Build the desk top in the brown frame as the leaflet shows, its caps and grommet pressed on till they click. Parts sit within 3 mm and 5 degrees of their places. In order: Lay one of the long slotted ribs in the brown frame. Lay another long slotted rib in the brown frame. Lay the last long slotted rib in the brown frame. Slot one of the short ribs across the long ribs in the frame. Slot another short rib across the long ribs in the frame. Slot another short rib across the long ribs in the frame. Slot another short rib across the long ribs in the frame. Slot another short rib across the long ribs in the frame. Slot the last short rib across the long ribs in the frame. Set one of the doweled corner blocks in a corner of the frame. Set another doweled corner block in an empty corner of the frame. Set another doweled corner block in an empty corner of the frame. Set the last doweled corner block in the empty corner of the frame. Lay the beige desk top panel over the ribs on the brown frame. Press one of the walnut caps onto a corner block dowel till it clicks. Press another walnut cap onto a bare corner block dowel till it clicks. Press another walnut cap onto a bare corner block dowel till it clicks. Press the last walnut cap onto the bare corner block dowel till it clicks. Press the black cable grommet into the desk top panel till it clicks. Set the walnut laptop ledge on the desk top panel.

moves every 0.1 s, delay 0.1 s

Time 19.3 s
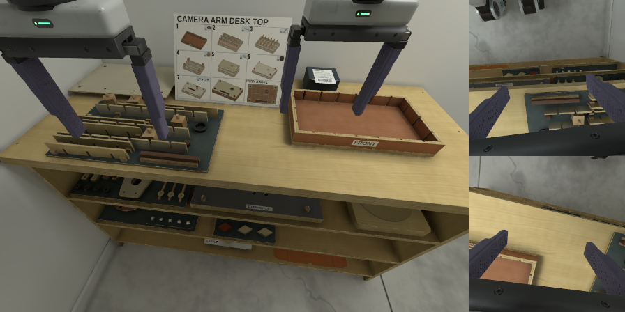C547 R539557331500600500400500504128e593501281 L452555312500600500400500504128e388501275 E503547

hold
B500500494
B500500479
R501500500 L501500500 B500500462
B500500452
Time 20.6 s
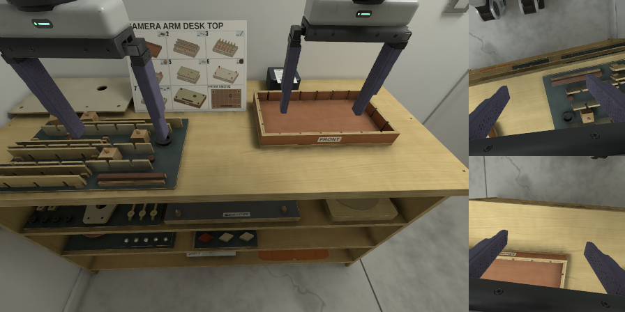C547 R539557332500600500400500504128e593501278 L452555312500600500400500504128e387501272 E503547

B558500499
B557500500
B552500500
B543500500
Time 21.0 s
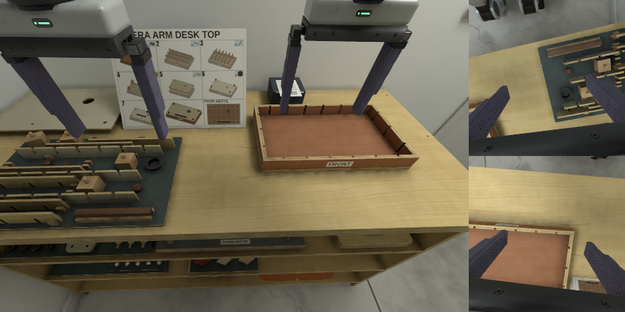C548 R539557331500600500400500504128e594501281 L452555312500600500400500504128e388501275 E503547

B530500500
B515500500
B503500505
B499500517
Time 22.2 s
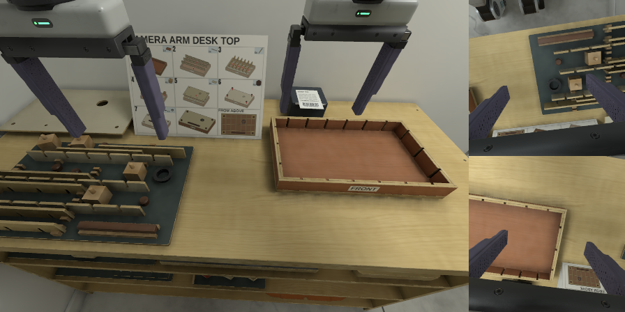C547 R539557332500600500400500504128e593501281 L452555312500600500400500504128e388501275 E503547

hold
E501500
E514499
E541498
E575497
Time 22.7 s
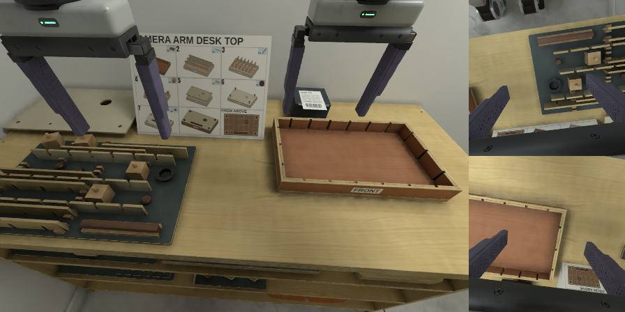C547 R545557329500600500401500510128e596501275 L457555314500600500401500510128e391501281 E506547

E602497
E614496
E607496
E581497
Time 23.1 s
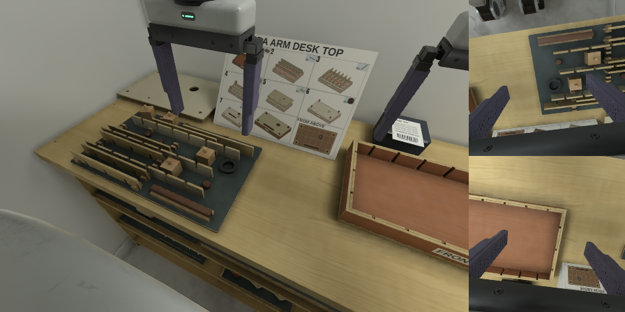C546 R584558298500600500415500553128e607501227 L499555323500600500415500553128e425501323 E532546

hold
hold
hold
hold
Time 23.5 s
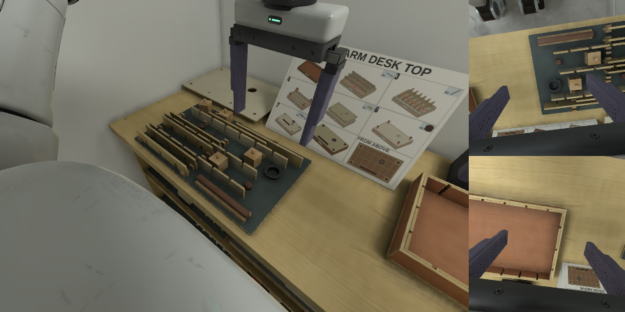C546 R594558283500600500425500566128e605501210 L514555322500600500425500566128e441501334 E541546

hold
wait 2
R502503492500502500500 L493504505499505500460
R505506481500505500500 L484509512498510500460
R508509469500508500500 L473514520496517500460
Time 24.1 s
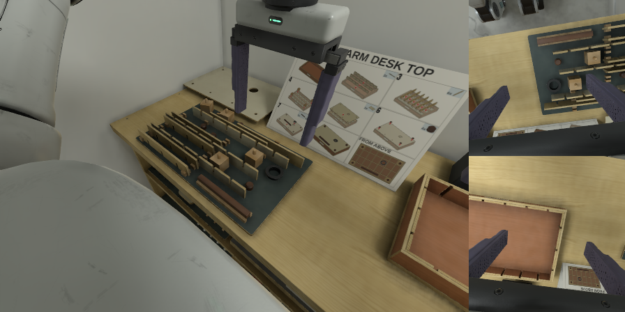C546 R595559280500600500426500568128e607502205 L512557324500600499428501570128e437504334 E541546

R510512460500510500500 L465519526495523500500
R512515451500512500500 L458523532494527500500
R514516445499513500500e509513445 L454524534494529500460e464526496
R515517443499514501500e505515443 L452525535494530500460e467523493
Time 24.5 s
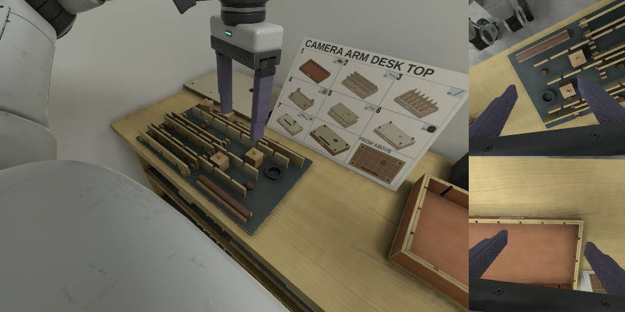C546 R600565258501600501440500580128e612507184 L493567338499599489463510592088e422517334 E541546

R514517442499514501500 L452525536494531500460e473521493
R515517443499514500500 L452526537494532500460e480519494
R515517444499514500500 L452526537494531500460e484514494
R513515449499512500500 L451525537494531500464
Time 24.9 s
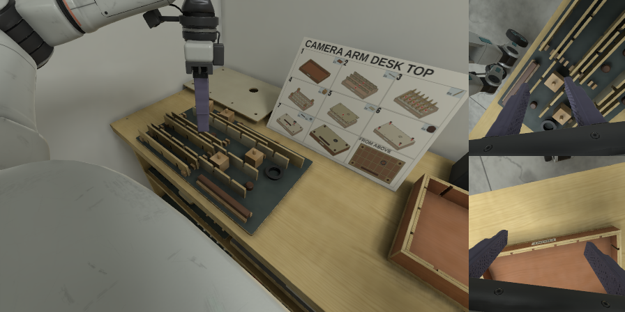C546 R606572236500600501457499590128e611518158 L474577352494598481503519598048e412525332 E541546

R511513456499510500500 L451525537495531500500
R509509468499508500500 L452525537495531500500
R506506479499505500500 L455525535495530501500
R503503490 L465526528496524501500
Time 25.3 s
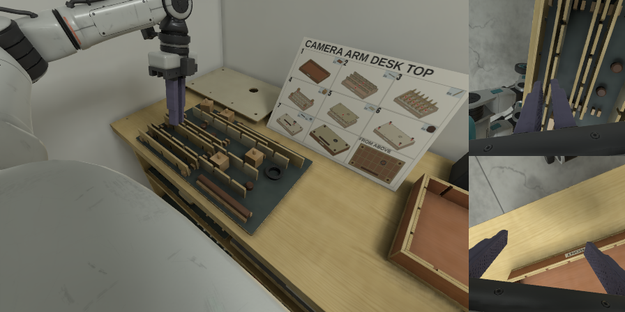C546 R610577219500600501470499595128e606528145 L453588367485596476547528584012e410529331 E541546

R501501497499501500500 L476526521498516500500
L487524512499509500500
R500500500 L496521504
L501512501
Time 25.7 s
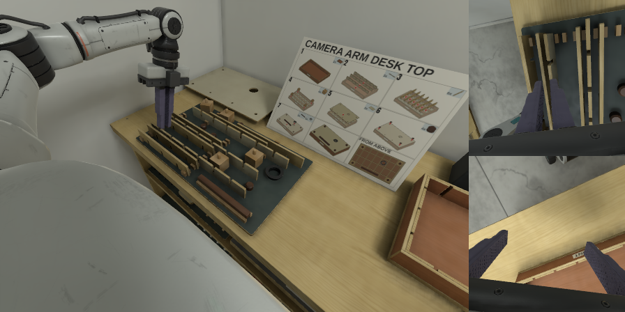C546 R611578218500600500472500596128e606528144 L443599375480595476563532571012e411532332 E541546

hold
L501500500
hold
hold
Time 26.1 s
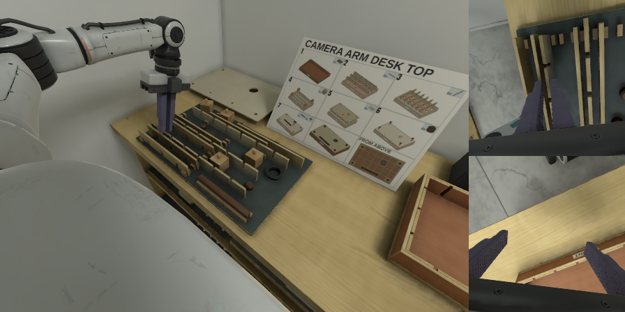C546 R611578218500600500472500596128e606528145 L444601375480595477563531571012e411532332 E541546

L500500501
L500502501501500500500
L500504501
L500504501
L500504501
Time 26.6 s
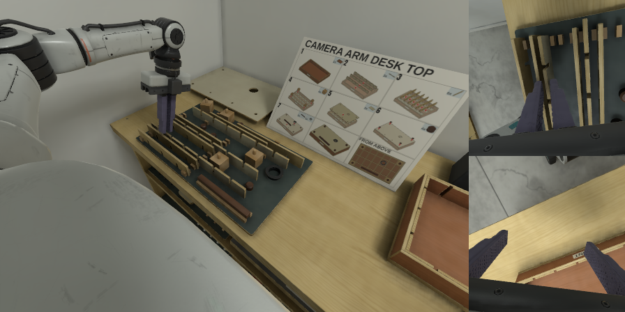C546 R611578218500600500472500596128e606528145 L444603375479595477563531571012e411532332 E541546

L500503500
L500502500
L500502500
L500502500
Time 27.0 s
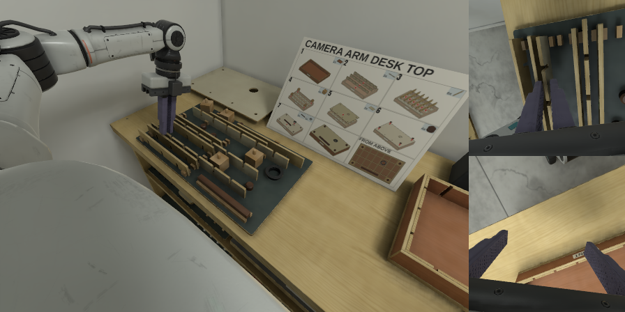C546 R611578218500600500472500596128e606528145 L444604375480595477563530571012e411532332 E541546

L500502500
L500502500
L500502500
L500503500
hold
L500500500
hold
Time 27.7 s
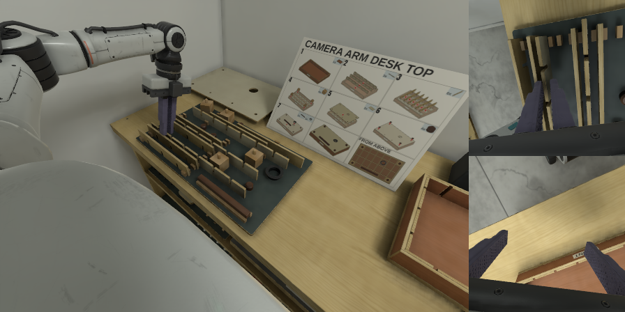C546 R611578218500600500472500596128e606528145 L444604375479595477563531571012e411532332 E541546

hold
hold
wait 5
L502500502
L503500503502499498500
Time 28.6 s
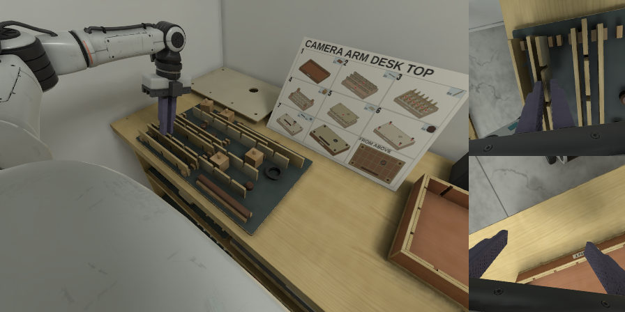C546 R611578218500600500472500596128e606528145 L444604375480595477563531571012e411532332 E541546

L503500503507500494500
L501499501510500491500
L500500500510500491500
L500501500509500492500
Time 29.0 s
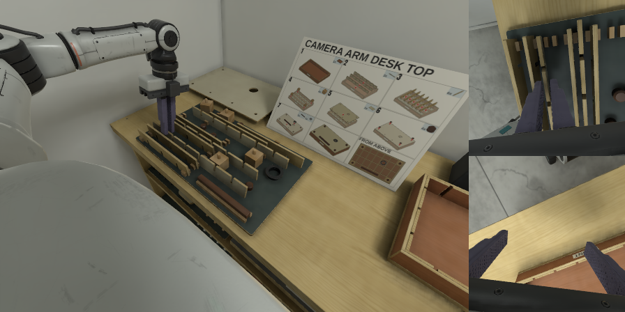C546 R611578218500600500472500596128e606528145 L445604376489599488565517574012e402534326 E541546

L500503500507500494500
L499505500505500495500
L499505499504500496500
L499505498503500497500
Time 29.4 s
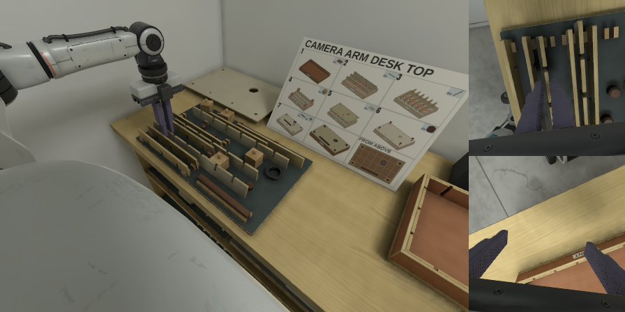C546 R611578218500600500472500596128e606528145 L445606376498600498566503575012e396536321 E541546

L499504499
L499504500
L500504500500500500500
hold
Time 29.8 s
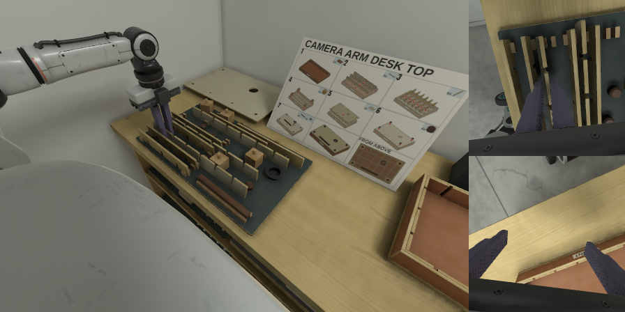C546 R611578218500600500472500596128e606528145 L444607376500600500566500575012e395536320 E541546

hold
hold
hold
L499499499500500500488
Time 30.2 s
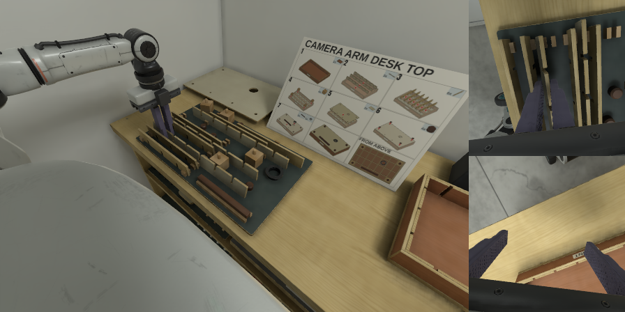C546 R611578218500600500472500596128e606528145 L444608376500600500566500575012e395536320 E541546

L498499498
L498499498
L498499498
hold
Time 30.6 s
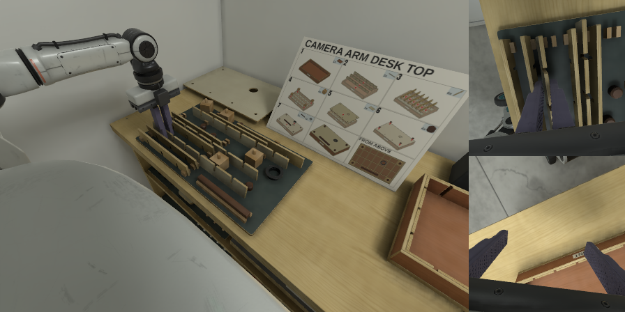C546 R611578218500600500472500596128e606528145 L444607375500600500566500575005e394536319 E541546

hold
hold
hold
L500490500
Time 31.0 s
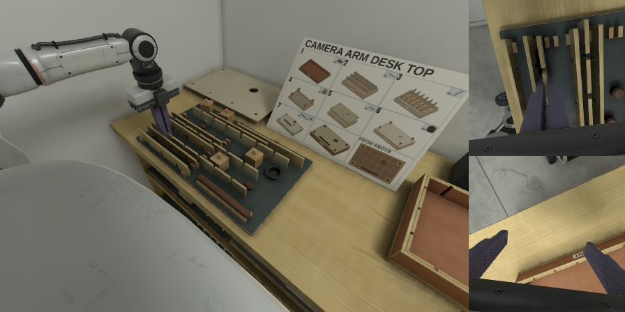C546 R611578218500600500472500596128e606528145 L444607375500600500566500575005e394536319 E541546

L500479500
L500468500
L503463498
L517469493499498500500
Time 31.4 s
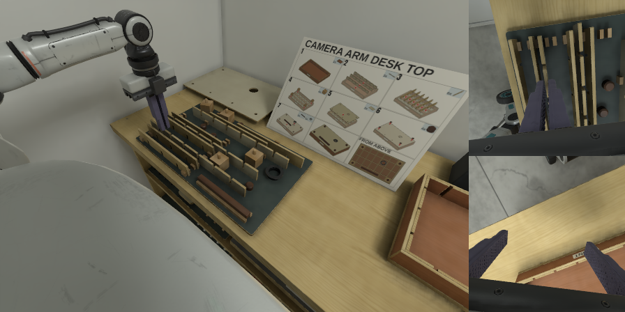C546 R611578218500600500472500596128e606528145 L444595375500600501566500575000e394535319 E541546

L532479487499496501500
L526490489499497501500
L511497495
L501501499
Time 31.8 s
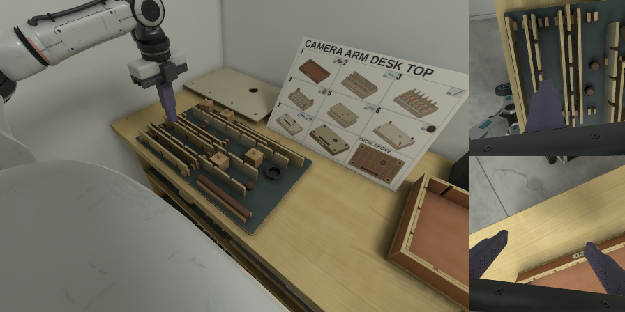C546 R611578218500600500472500596128e606528145 L454589371499600500563501578000e398534323 E541546

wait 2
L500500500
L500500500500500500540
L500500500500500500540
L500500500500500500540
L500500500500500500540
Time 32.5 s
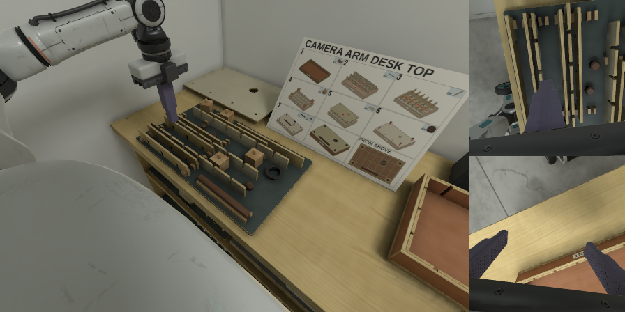C546 R611578218500600500472500596128e606528145 L454589371499600499563501578000e398534323 E541546

L500500500500500500540
L500500500500500500540
L500500500500500500530
hold
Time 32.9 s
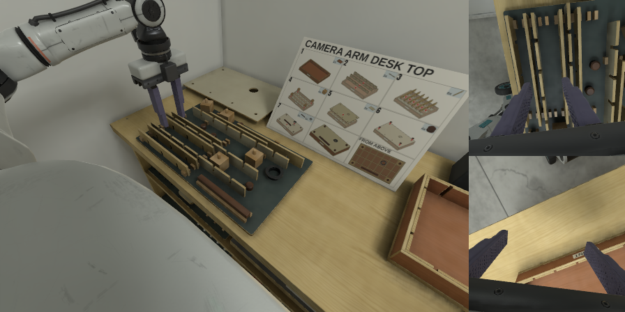C546 R611578218500600500472500596128e606528145 L454589371499600499563501578070e398534323 E541546

hold
hold
L495502502496501503460
L488505505492501507460
L482510509488502511460
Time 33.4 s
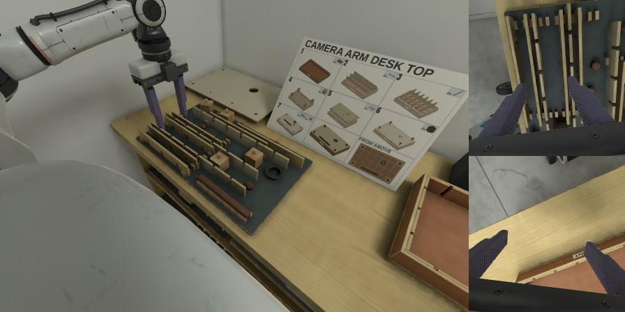C546 R611578218500600500472500596128e606528145 L452589372496600495564506577070e401533325 E541546

L479513510485503513500
L483517508489502510460
L489520505495501506478
L495519503
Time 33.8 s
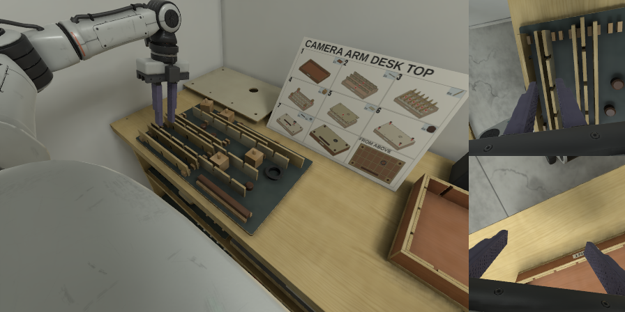C546 R611578218500600500472500596128e606528144 L444596375481595477563530572030e410533332 E541546

L499516501500500501500
L500509500500500500500
hold
hold
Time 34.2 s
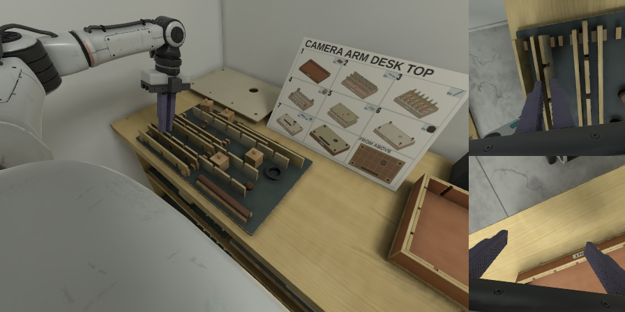C546 R611578218500600500472500596128e606528144 L444602375479595477563531571012e411534332 E541546

L500500500
L499502500
L499504500
L499505500
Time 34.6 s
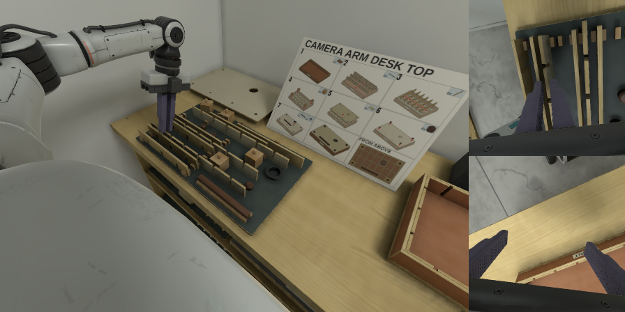C546 R611578218500600500472500596128e606528145 L443602375479595477563531571012e411534332 E541546

L500505500
L501503501
hold
L502500502501500499500
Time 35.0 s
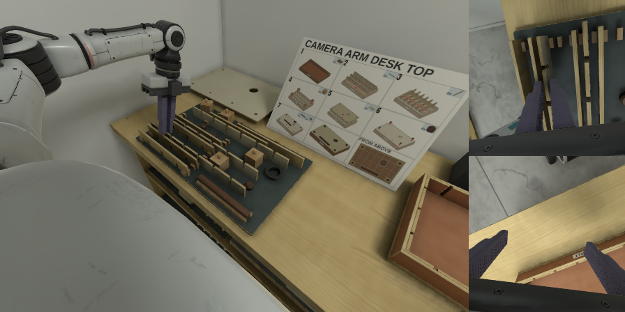C546 R611578218500600500472500596128e606528145 L443604376479595477563531571012e411534332 E541546

L503500504503500498500
L502500503506500495500
L501500501510500491500
L500500500510500491500
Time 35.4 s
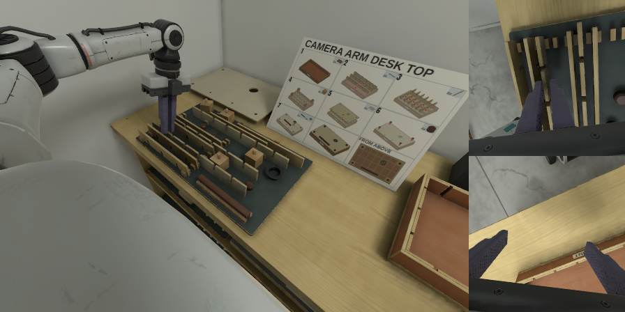C546 R611578218500600500472500596128e606528144 L444604377487598486565519574012e405535328 E541546

L500501500509500492500
L500503500507500494500
L500505499505500495500
L500505499504500496500
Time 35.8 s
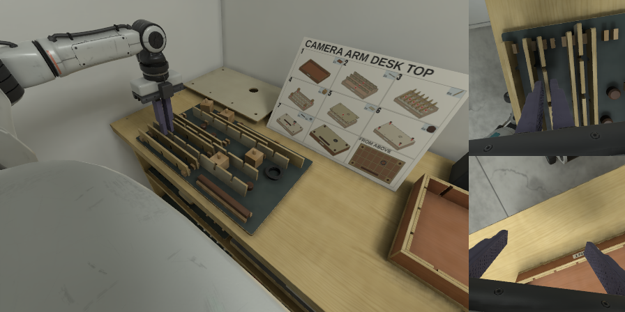C546 R611578218500600500472500596128e606528145 L444605377496600496566506575012e397536322 E541546

L499505499503500497500
L499504499502500498500
L499504500
L500503500
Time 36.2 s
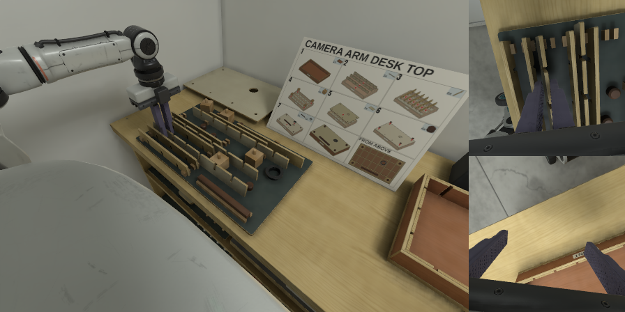C546 R611578218500600500472500596128e606528145 L444607376500600501566500575012e395536320 E541546

L500502500
hold
hold
L500500500500500500488
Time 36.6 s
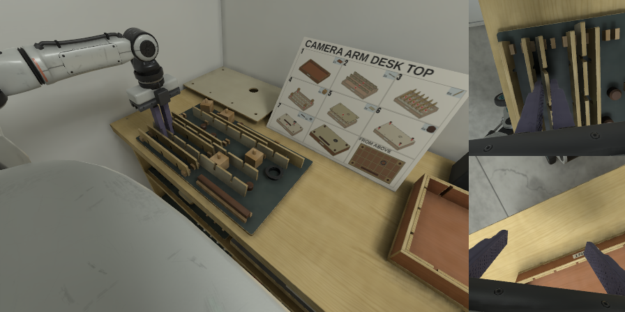C546 R611578218500600500472500596128e606528145 L444607376500600500566500575012e395536320 E541546

L499500499
L498499497
hold
L500500500499500500500
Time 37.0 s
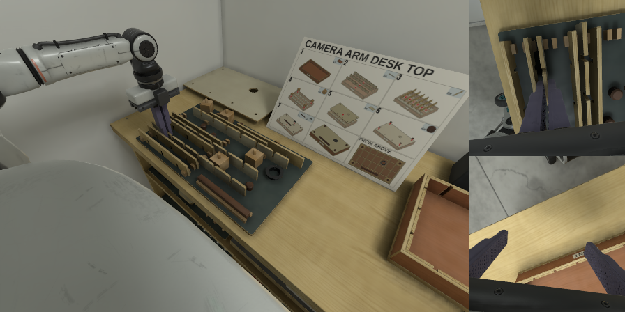C546 R611578218500600500472500596128e606528145 L444607376500600501566500575005e394536319 E541546

hold
hold
hold
hold
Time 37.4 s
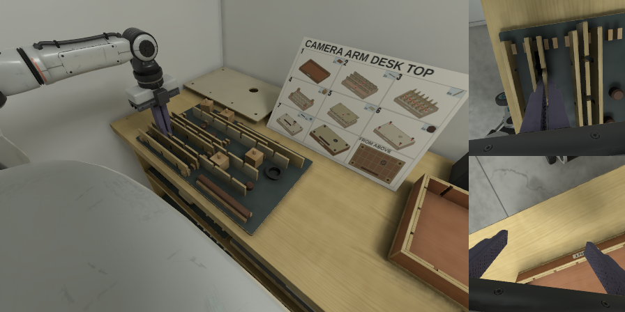C546 R611578218500600500472500596128e606528145 L444607376500600500566500575005e394536319 E541546

hold
L500490499
L500479499
L500468500
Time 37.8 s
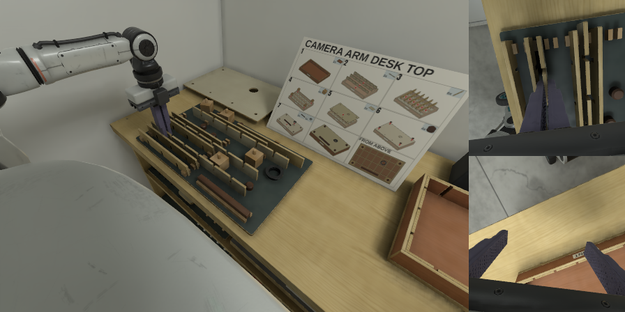C546 R611578218500600500472500596128e606528144 L444604376500600500566500575005e394536319 E541546

L503462499500499500500
L517468493499497500500
L533478486499496501500
L547488481498494501500
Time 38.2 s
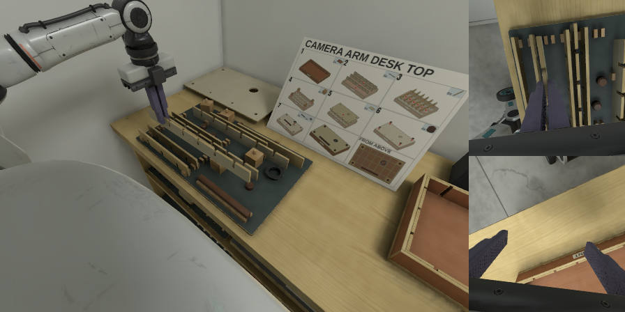C546 R611578218500600500472500596128e606528145 L449590374500600500564500577005e397534322 E541546

Re500501500 L556494477498493501500e526491521
L559497475498492501500e531490522
L559496476498492501500e535491522
L559497476497492501500e539491521
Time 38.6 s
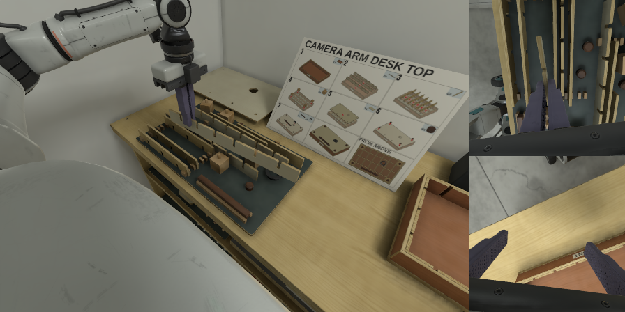C546 R611578218500600500472500596128e606528145 L473588364497600498555504584005e411531332 E541546

L559497475498492500500e543489519
L559497476498492500500
L559497476498492500500
L560497475498492500500
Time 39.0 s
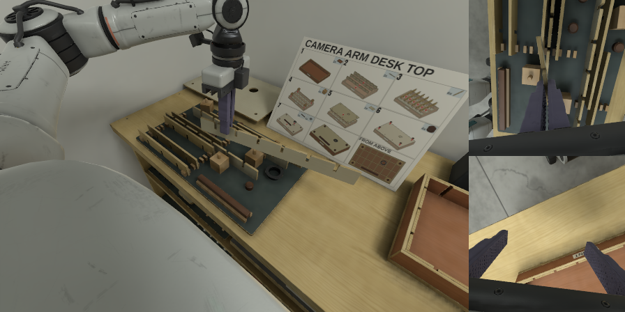C546 R611578218500600500472500596128e606528145 L499586353496600494544507590005e432526340 E541546

L559496475498493501500
L559496475498493501500e557493502
L559497476498492500500e556492497
L559497476498492500500e556494492
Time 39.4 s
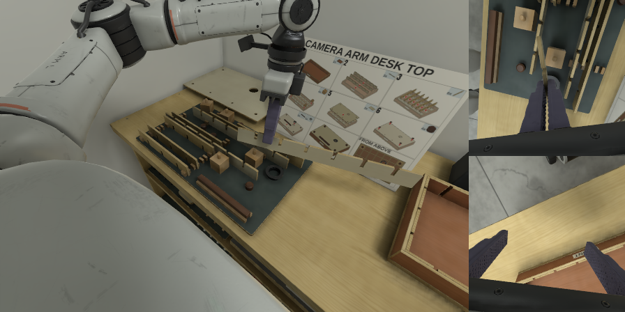C546 R611578218500600500472500596128e606528145 L526585342494599491533511594005e458524341 E541546

L558497476499492500500e556496487
L552499478499493500500
L543502482499494500500
L526510490
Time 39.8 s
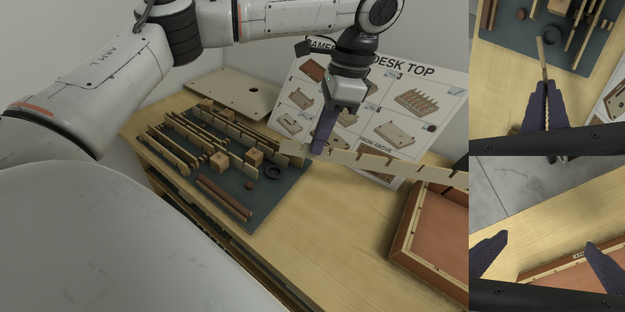C546 R611577218500600500472500596128e606528145 L549583332493599488521513597005e481523334 E541546

L510515497
L502511500
hold
hold
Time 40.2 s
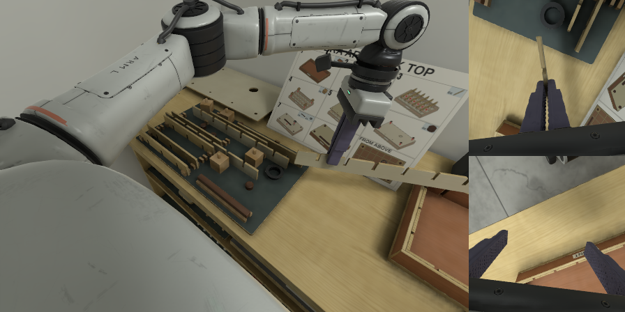C546 R611577218500600500471500596128e606528145 L554588330494599487520514597005e484525333 E541546

hold
L500500501 B500500499
B500500493
B500500480
R500500499 B500500465
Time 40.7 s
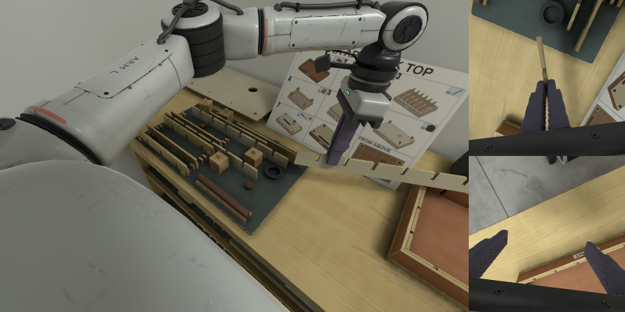C546 R611577218500600500472500596128e605528143 L554588330494599487520514597005e485525333 E541546

L501499499 B500500452
R500500499 L501499499 B500500442
R500500499 L501500499 B500500435
L501500499 B500500431
